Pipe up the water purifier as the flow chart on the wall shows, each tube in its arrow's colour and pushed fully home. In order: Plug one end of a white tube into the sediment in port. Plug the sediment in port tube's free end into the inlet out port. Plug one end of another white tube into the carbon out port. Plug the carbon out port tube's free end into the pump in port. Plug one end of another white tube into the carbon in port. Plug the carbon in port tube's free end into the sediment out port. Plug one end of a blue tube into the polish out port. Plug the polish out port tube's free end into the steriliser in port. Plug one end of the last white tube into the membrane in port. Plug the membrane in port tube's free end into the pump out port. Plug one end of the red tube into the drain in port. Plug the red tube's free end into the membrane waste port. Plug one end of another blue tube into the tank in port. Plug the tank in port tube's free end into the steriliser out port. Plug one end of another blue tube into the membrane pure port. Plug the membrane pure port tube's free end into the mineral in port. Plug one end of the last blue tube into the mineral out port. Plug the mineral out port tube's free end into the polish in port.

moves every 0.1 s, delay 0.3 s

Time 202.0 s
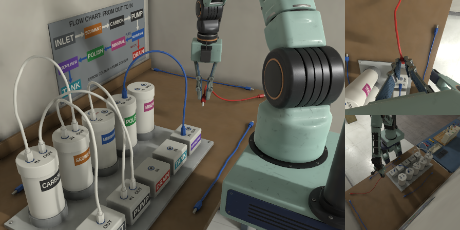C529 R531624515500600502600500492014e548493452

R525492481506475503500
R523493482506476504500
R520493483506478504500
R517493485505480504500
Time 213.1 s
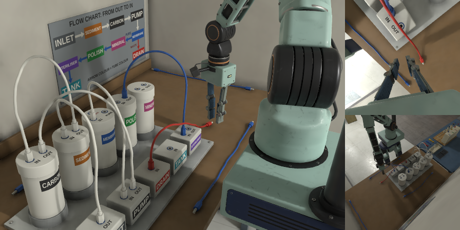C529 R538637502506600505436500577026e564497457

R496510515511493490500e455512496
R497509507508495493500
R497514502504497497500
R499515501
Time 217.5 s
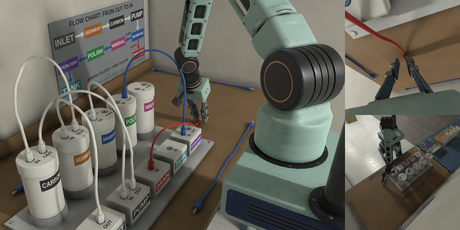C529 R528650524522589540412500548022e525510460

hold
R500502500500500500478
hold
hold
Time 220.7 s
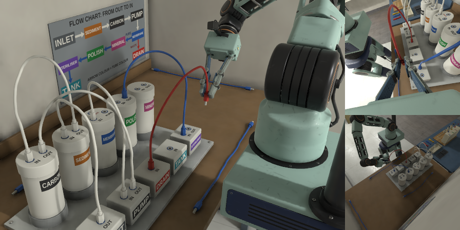C529 R526601476469563429409503541014e591514463

R434480492499489499500
R431491493500489499500
R432500494501490499500
R433509493502491499500
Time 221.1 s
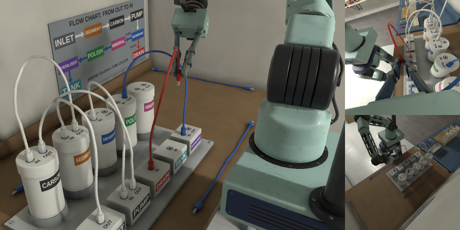C529 R504584469482563424404505526014e575509465

R435516492502492500500
R440521491502493500500
R448523490503494499500
R457522490503496499500
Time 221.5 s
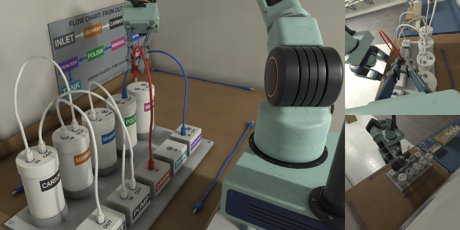C529 R478581466495563423401507511014e547518472

R467521491502497500500
R482521496
R494520499
R499513501
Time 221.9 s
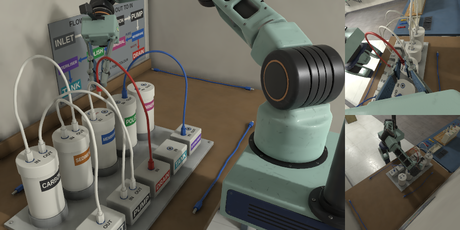C529 R451590461506565425400508500014e522532470

R500505501
hold
hold
hold
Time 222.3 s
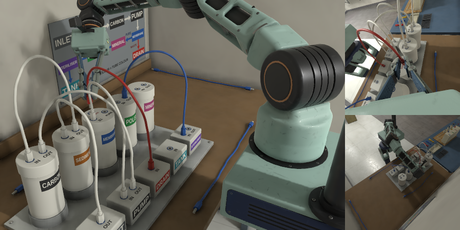C529 R446598460506566425400508498014e516537469

R500501500
R500502500500500499500
R500503500
R500504501500500499500
R501505501501500499500
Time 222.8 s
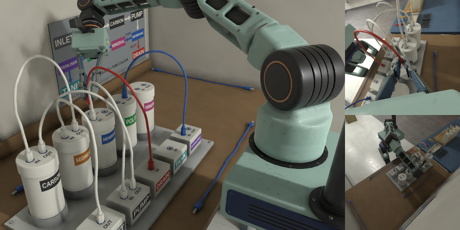C529 R446598460506566425400507499014e517537469

R501505501
R500504500500500499500
R500504500
R500505500
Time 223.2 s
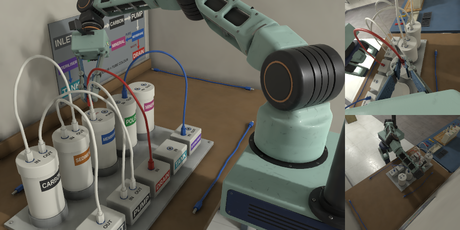C529 R446600461507566425400509499014e516538468

R500505500
R500505500
R500508500
R500510500
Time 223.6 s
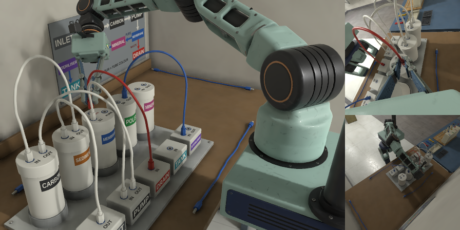C529 R446602461507566426400510499014e515540468

R500512499
R500515499
R500517499502500499500
R501519500
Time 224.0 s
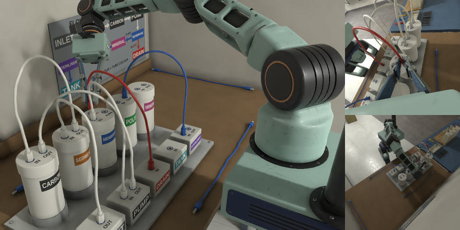C529 R446602461507566425400509499014e515540469

R501521500503499498500
R502523500
R498502501500500500500
hold
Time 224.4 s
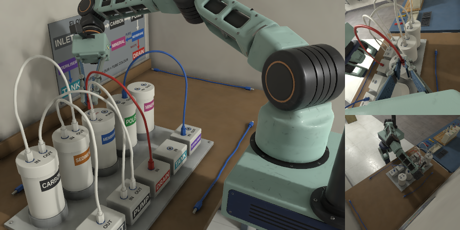C529 R446602461506566425400509499014e515541469

hold
hold
hold
hold
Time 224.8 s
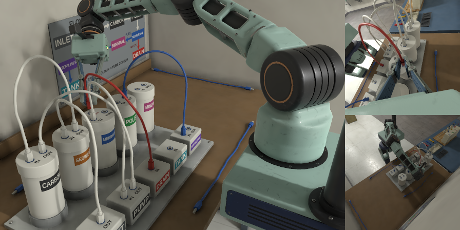C529 R445602461506565424400509499014e515541468

R502499500
R503497499
hold
hold
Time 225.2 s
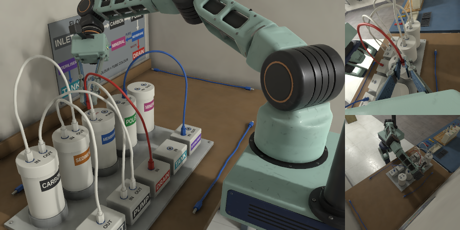C529 R446602461506565425400508499014e515541469

hold
hold
R500500500498500501500
R500500500496500503500
R500501501495500504500
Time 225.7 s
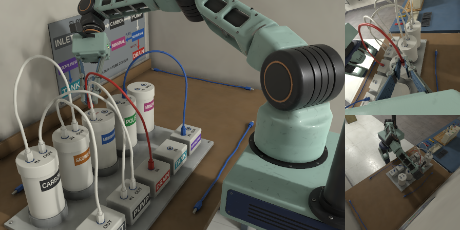C529 R446602460506566425400508499014e516539469

R500500501495501504500
R500500500495501503500
R500501500496500503500
R500502500
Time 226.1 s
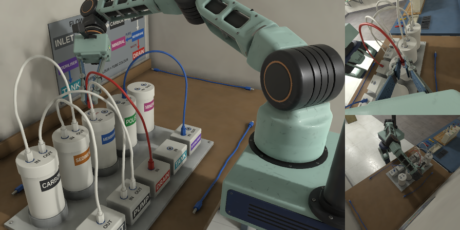C529 R446602461505563422400506499014e516542470

R500503500
R500503500
R500503500
R500503500
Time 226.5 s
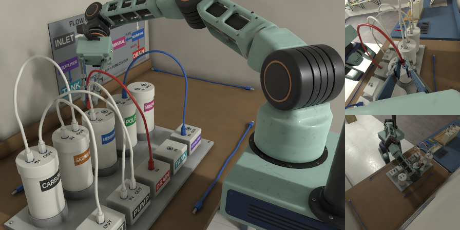C529 R446602461501558418400501499014e518544471

R500505500
R500506500500500500500
R500507500
R500508499
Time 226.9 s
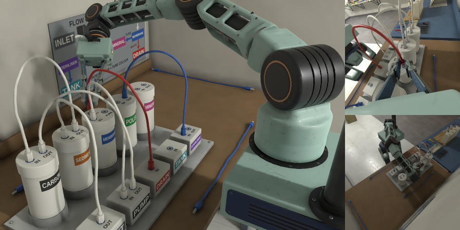C529 R446603461501558418400501499014e517545471

R499501500
hold
hold
hold
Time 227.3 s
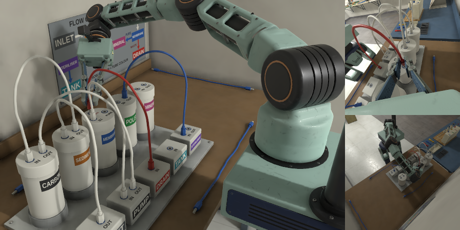C529 R446603461501557418400500499014e517546471

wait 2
R500499499
R500497499
hold
R501498501500500501500
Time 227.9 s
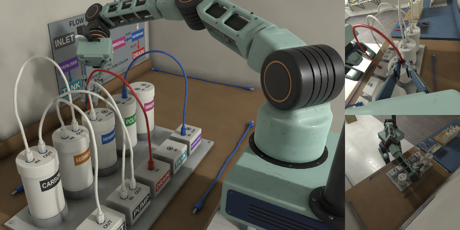C529 R446603461501558418400501499014e517545471

R501500501
R500502501
R500503500
R500503500
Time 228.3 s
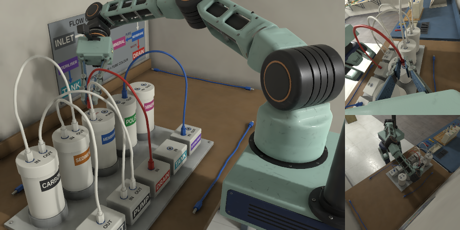C529 R446602461501558418400500499014e518544471

R500503500501500500500
R500503500
R500504500
R500505499
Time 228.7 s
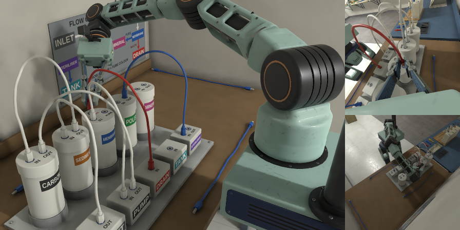C529 R446603461501558418400500499014e518545471

R500505499
R500506499
R500507499
R500508499
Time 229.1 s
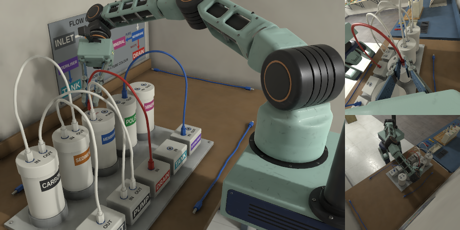C529 R446604461500558419400499499014e518545471

R499501500500500500500
R499500499
hold
R500499499500500500500
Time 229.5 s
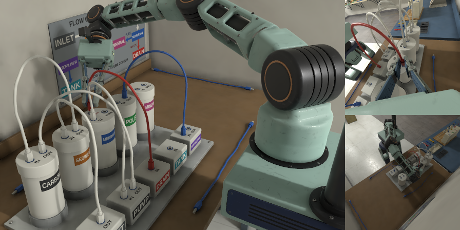C529 R447604461500558418400499499014e518545471

hold
hold
hold
R500501499
R500503499
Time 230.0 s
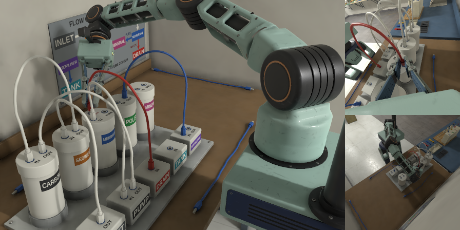C529 R446604461501558419400500499014e518545471

R500505499
R500507498500500499500
R500510498
R500511498
R500512498501500499500
R500514498
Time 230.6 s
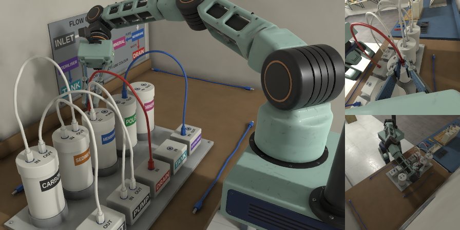C529 R447604461500558418400499499014e518545471

R500516498
R501518498502500498500
R501519498
R501521499
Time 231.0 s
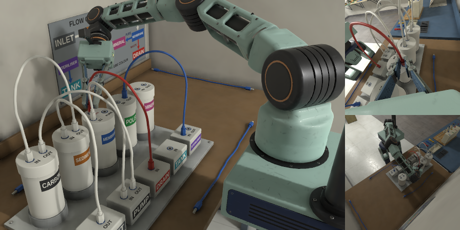C529 R446605461500558418400499499014e517546471

R501523499
R501523499503499498500
R501523499
R498502501500500500500
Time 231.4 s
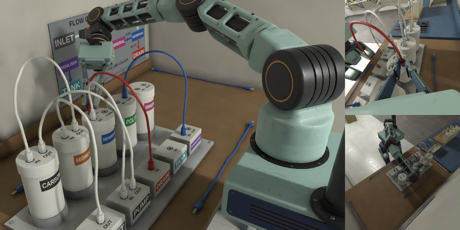C529 R447605461500558418400499499014e517547471

hold
hold
hold
hold
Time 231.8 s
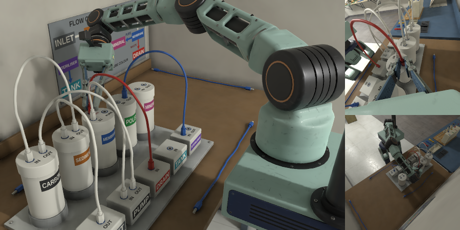C529 R446606461501557418400499499014e517548471

hold
R500499500
R501498499
R501497499
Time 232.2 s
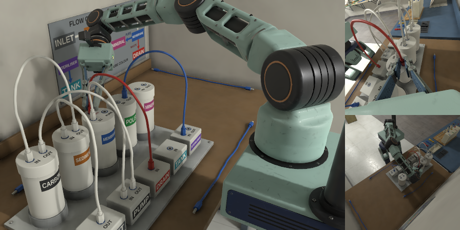C529 R446606461501557418400500499014e517547471

hold
hold
R501500500500500500500
hold
